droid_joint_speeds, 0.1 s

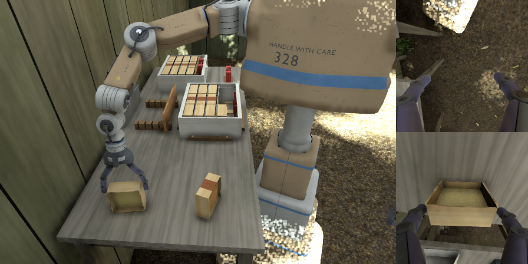R joints 84 46 -123 61 -41 15 -7, 471 -452 98, 18 11 -98, -51 86 1, 121, tips 0 -69 146, 0 69 146. L joints 112 44 -123 117 -67 6 100, 345 306 236, 0 0 -100, -49 87 0, 111, tips 0 64 146, 0 -64 146. Torso joints 631. Base. Camera 858 50 728, -71 -39 -58, -46 89 -4

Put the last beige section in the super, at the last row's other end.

[0.00, 0.00, 0.00, 0.00, 0.00, 0.00, 0.00, 0.10, 0.000, 0.059, 0.000, 0.000, -0.069, 0.009, 0.00, 0.00, 0.00, 0.00, 0.00, 0.00, 0.00, 0.12, 0.000, 0.000, 0.000, 0.000, 0.000, 0.000, 0.000, 0.000, 0.000, 0.00]
